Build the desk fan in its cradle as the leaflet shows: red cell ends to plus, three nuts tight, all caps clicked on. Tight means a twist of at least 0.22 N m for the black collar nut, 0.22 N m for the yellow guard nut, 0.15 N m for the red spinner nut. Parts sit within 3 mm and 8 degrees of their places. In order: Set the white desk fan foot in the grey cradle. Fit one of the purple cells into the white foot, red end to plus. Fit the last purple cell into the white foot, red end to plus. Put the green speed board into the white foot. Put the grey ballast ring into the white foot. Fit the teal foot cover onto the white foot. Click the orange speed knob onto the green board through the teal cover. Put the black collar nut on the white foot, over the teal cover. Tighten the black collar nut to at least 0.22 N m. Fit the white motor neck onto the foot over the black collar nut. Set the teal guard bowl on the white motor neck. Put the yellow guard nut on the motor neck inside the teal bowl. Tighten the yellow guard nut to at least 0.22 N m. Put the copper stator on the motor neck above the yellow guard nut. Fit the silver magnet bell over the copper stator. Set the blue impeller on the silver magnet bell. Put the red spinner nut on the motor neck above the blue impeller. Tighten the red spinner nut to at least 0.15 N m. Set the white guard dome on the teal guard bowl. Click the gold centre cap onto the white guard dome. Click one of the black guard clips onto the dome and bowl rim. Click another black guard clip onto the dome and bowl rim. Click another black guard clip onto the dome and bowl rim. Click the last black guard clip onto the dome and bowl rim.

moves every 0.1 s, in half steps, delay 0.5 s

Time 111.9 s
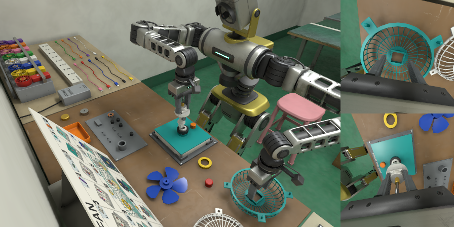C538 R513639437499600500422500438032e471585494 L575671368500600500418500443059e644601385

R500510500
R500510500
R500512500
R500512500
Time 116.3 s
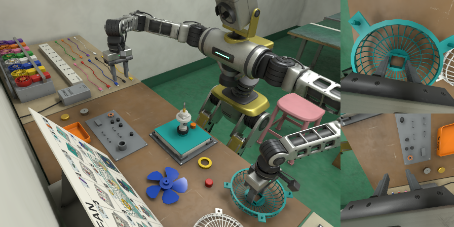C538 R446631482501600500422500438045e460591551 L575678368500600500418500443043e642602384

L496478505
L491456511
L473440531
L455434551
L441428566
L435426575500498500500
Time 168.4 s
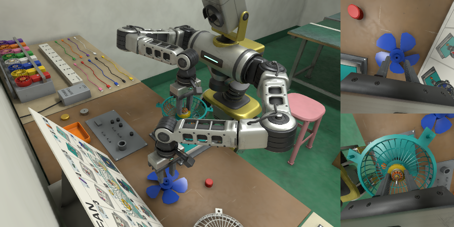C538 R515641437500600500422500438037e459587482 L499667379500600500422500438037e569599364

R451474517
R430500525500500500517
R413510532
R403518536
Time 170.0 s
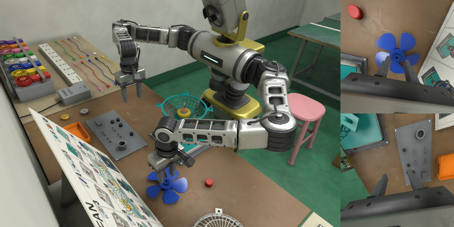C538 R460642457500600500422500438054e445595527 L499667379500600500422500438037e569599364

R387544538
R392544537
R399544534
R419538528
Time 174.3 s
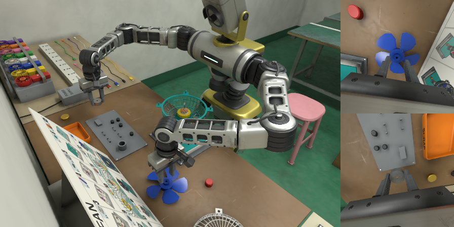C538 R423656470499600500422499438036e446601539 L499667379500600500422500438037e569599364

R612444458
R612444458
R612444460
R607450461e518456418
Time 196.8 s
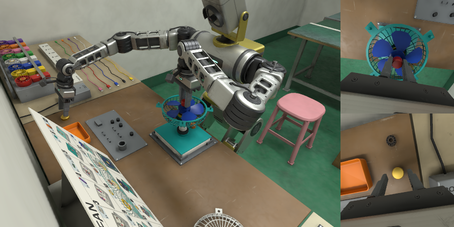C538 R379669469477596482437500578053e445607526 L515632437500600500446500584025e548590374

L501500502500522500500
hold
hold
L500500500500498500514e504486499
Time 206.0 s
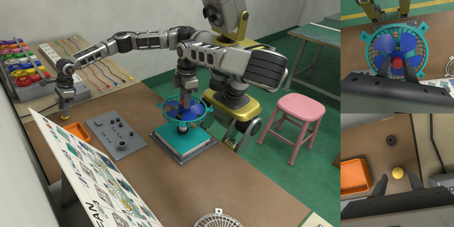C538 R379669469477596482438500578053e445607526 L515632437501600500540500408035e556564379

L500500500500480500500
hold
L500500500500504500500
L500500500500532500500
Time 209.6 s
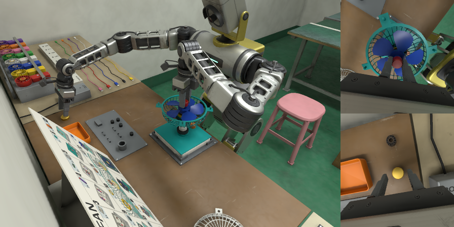C538 R379669469477596482437500578053e445607526 L515632437500600500559500581025e548592374

L500500500500436500500
L500500500500412500500e506478501
L500500500500396500500
L500500500500390500500
L500500500500388500500
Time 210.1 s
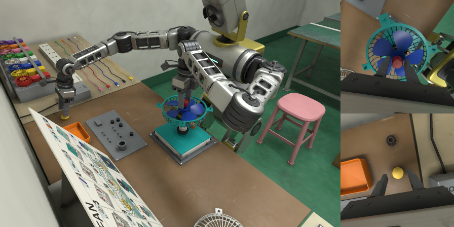C538 R379669469477596482437500578053e445607526 L515632437500600500559500581039e547592374

L500500500500388500500e507474503
L500500500500388500500
L500498500500390500500
L500498500501390502500
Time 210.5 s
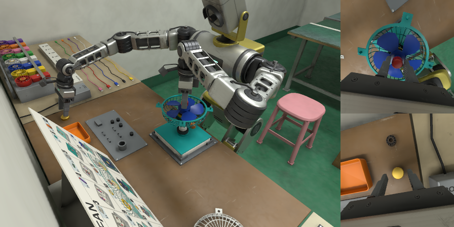C538 R379670469477596482437500578053e445607526 L515632437500600500513500599034e549588374

L500500500501388502500e511472502
L500500500500388500500
L500500500500388500500
L500500500500390500500
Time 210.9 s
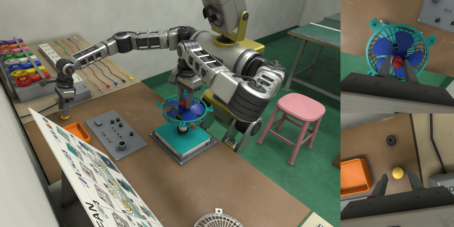C538 R379669469477596482437500578053e445607526 L516632437500600499428500570034e550583374

L500500500500390500500e510470507
L500500500500388500500
L500500500500388500500
L500500500500388500500
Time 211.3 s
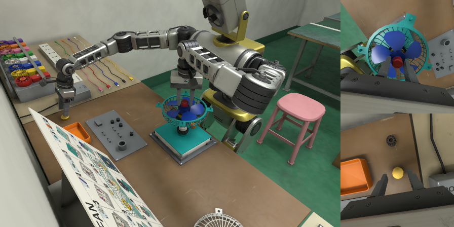C538 R379669469477596482438500578053e445607526 L516632437500600500400500496034e552578375

L500500500500390500500e511468512
L500500500500390500500
L500498500500388500500
L500498500500388500500
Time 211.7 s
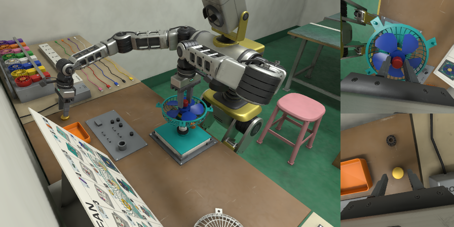C538 R379670469477596482437500578053e445607526 L516632437500600500435500424034e553572376

L500500500500390500500
L500500500500390500500e511462519
L500500500500396500500
L500500500500408500465
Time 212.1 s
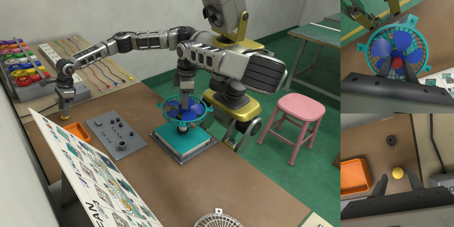C538 R379669469477596482437500578053e445607526 L515632437500600500510500401034e556566378

L500500500500444500500
L500500500500478500500
hold
L500500500500506500500
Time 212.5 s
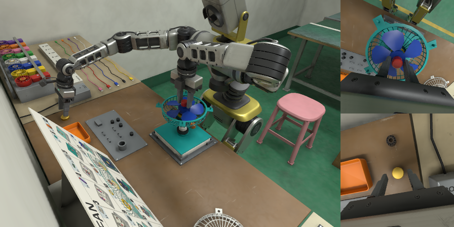C538 R379669469477596482438500578053e445607526 L515632437500600501580500439034e558559382

L500500500500534500500
L500500500500564500500
L500500500500588500500
L500500500500604500500
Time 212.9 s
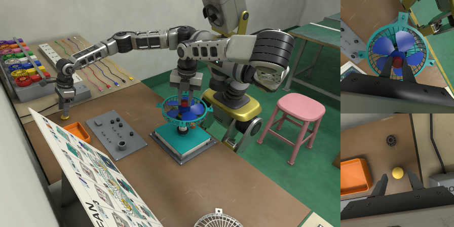C538 R379669469477596482438500578053e445607526 L516632437500600501598500479025e559555384

L500500500500610500500
L500500500500610500500e492526489
L500500500500610500500
L500500500500612500500
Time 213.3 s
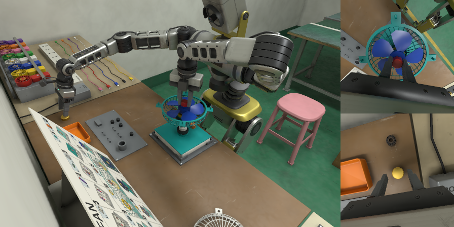C538 R379669469477596482437500578053e445607526 L516632437500600501593500464025e558557382

L500500500500612500500
L500500500500612500500
L500500500500612500500e491524491
L500500500500612500500
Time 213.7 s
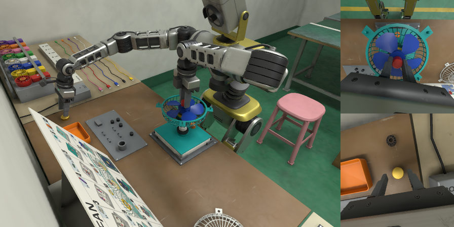C538 R379669469477596482437500578053e445607526 L516632437500600500534500406025e556564379

L500500500500612500500
L500500500500610500500
L500500500500610500500
L500500500500612500500e495520496
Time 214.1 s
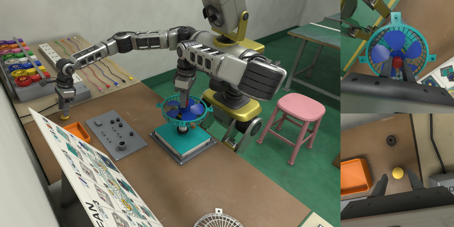C538 R379669469477596482437500578053e445607526 L515632437501600500455500411025e554571377

L500500500500612500500
L500500500500612500500
L500500500500612500500
L500500500500612500500
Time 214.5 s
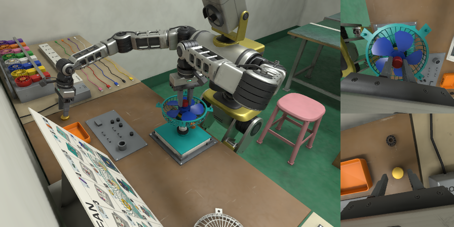C538 R379669469477596482438500578053e445607526 L515632437500600500404500472025e552577375

L500500500500612500500e494518499
L500500500502610499500
L500500500502610499500
L500500500500610500500
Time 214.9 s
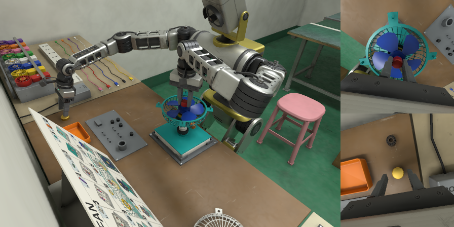C538 R379669469477596482437500578053e445607526 L515632437500600499409500542025e550582374

L500500500500606500500
L500500500500592500500e496516501
L500500500500556500500
L500500500500522500500
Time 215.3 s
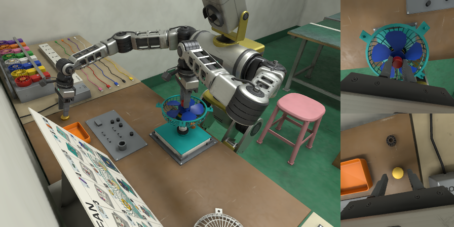C538 R379669469477596482438500578053e445607526 L515632437500600500478500598025e549587374

hold
hold
L500500500500500500515
L500500500500500500509
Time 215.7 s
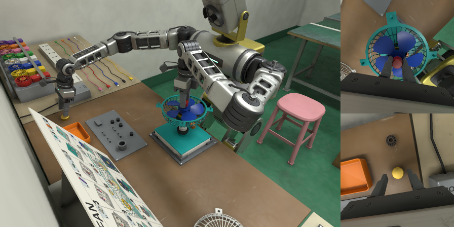C538 R379670469477596482437500578053e445607526 L515632437500600500551500586025e547591374

hold
hold
L500500500500494500500
L500500500500468500500
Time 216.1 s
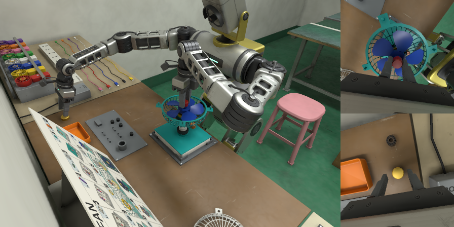C538 R379669469477596482437500578053e445607526 L515632437500600500559500581025e547592374

L500500500500436500500
L500500500500410500500e506476501
L500500500500396500500
L500500500500390500500
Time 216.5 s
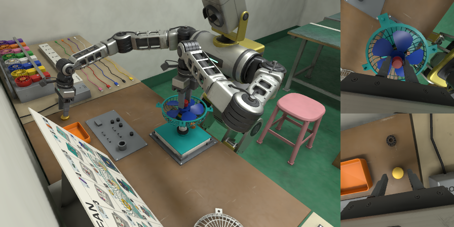C538 R379669469477596482437500578053e445607526 L515632437500600500559500581034e547592374

L500500500500390500500
L500500500500390500500
L500500500500388500500e510472500
L500500500500388500500
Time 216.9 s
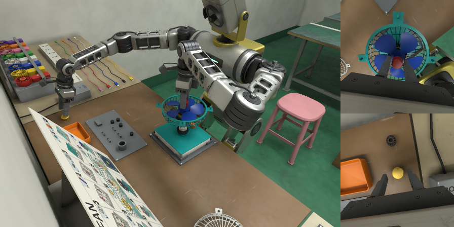C538 R379669469477596482438500578053e445607526 L515633437500600500522500598034e548589374

L500498500501388502500
L500498500501388502500
L500500500500388500500
L500500500500390500500e509470506
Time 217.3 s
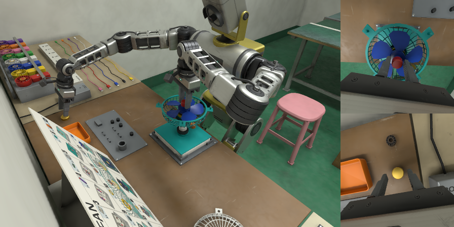C538 R379669469477596482438500578053e445607526 L515633437500600500453500588034e549585374

L500500500500390500500
L500500500500388500500
L500500500500388500500
L500500500500388500500e510470507
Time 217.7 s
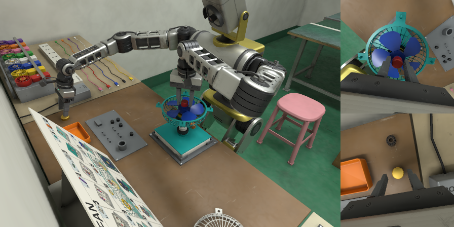C538 R379669469477596482437500578053e445607526 L516632437500600500401500516034e551580374

L500500500500390500500
L500500500500390500500
L500500500500388500500
L500498500500388500500e512466514
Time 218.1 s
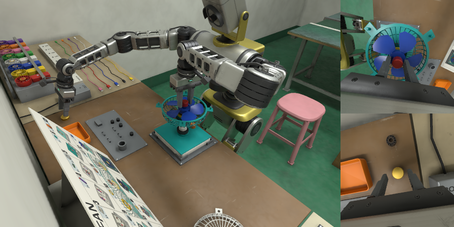C538 R379669469477596482437500578053e445607526 L515633437500600500421500439034e553574376

L500498500500390500500
L500500500500390500500
L500500500500390500500
L500500500500394500500
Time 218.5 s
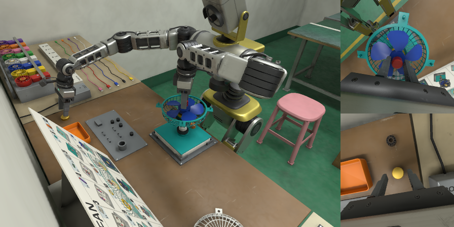C538 R379669469477596482437500578053e445607526 L515633437500600500490500401034e555568377

L500500500500408500465e511466522
L500500500500444500500
hold
L500500500500496500500
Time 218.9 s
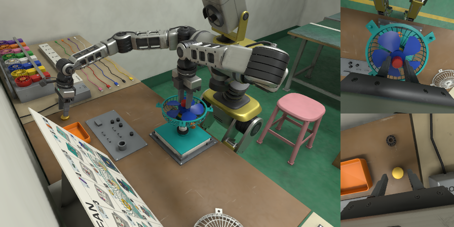C538 R379669469477596482437500578053e445607526 L516632437500600500558500418034e557561380

L500500500500506500500
L500500500500532500500
L500500500500564500500
L500500500500588500500
